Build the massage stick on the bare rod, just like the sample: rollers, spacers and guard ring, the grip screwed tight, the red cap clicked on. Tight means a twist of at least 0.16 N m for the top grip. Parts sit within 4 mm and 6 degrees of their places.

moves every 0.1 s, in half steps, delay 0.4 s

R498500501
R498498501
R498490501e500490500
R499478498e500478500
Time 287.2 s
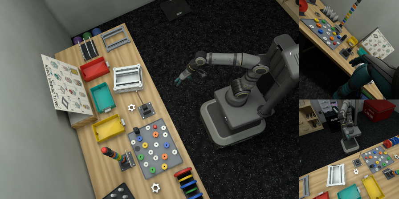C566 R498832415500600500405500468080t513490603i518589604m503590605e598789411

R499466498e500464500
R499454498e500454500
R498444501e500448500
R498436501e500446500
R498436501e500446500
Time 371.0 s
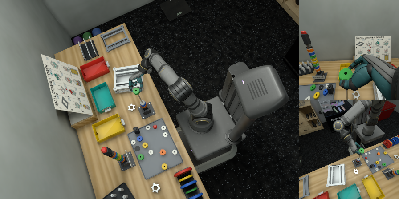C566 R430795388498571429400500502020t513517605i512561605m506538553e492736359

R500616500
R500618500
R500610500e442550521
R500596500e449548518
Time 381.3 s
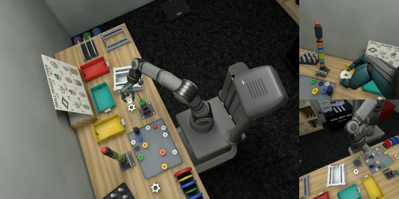C566 R421792373510584447402500481015t513520604i513558605m505538554e498734355

R515532514500510500500t500505499m500500502
R506538505
R501532502502502499500
hold
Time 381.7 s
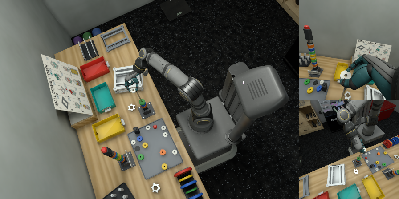C566 R428784386501584445400500498015t513520605i512558605m505537555e503733357

R500510500
hold
hold
hold
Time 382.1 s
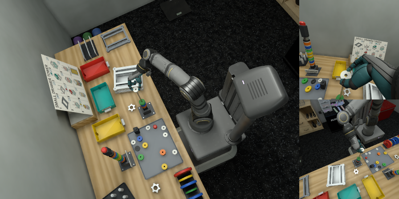C566 R430789388498584445400499502015t513520604i512558605m505537557e504733357

R496500498
hold
R496504498
R497508500
R497512500
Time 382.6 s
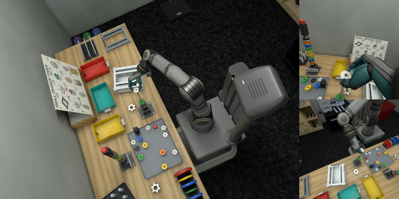C566 R430791388499584446400500502015t513520604i512558605m505537557e504733357

R497514500
R499518498
R500522500
R500530500
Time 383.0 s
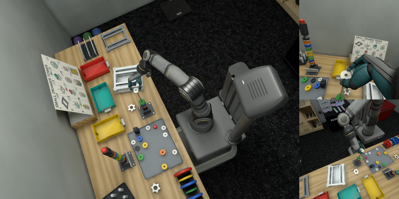C566 R429791388499584446400500502015t513520604i512558605m505537557e503733357

R497540500e475506496
R497558500
R499578498
R500602500
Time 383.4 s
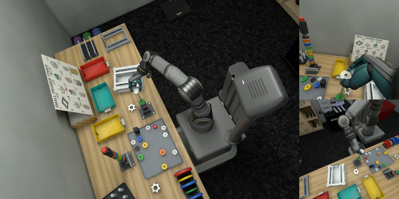C566 R429794388499584446400500502015t513520604i512558605m505537557e502733357

R500620500
R500620500
R500608500t499506499i501494499
R500588500t499507499i501493499
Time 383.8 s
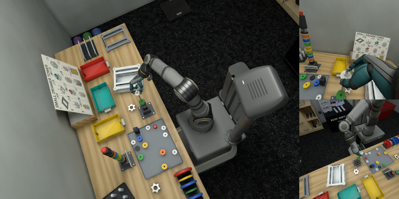C566 R429803388499584446400500502015t513520604i512558605m505537557e497735357

R500568500t500507499m500500499
R499546498t501508498i501492498m500500498
R499528498t501507499i501493499
R499514498t501505499i501495499
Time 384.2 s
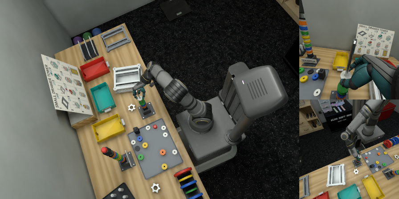C566 R429823388499584446400500502015t513520604i512558605m505537557e485740359

R500506500m500500501
hold
hold
hold
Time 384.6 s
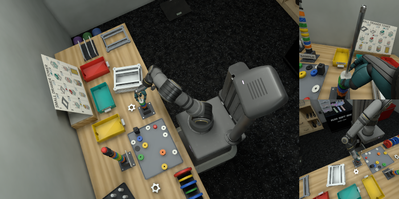C566 R429832388499584446400500502014t512520604i512558605m505537555e480744361

Rt500503500i500497500
R498498501t499500500i500499500
R498494514t500499500i500501500
R498492528t500498500i500502500
R495486545500498500500t500498500i500502500
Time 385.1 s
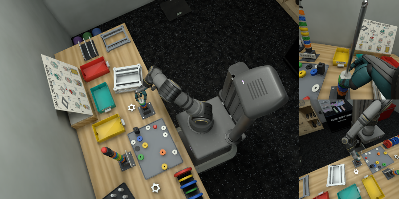C566 R429833388499584446400500502015t512520605i513558606m505537556e479744361

R488478550500496500500t500496500i500505500m500500501
R477470540500490500500t500491500i500509500m500500503
R465462520502484499500t501493500m500500504
R450454491503476500500m500500504e484510494
